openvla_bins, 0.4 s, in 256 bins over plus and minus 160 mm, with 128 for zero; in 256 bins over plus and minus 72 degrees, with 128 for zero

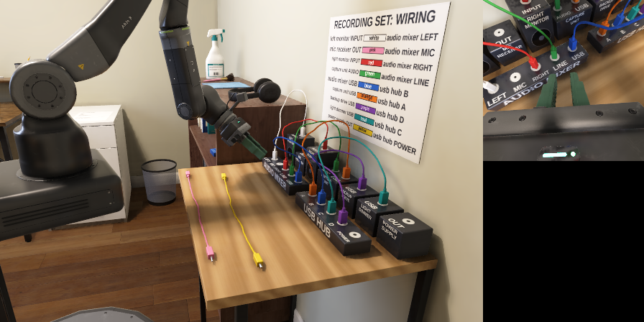R 56 -22 950, 74 67 1, -24 27 -93, 20. Base. Camera 1153, 0 -94 -34

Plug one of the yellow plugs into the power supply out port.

71 144 73 94 102 141 46 128 128 128
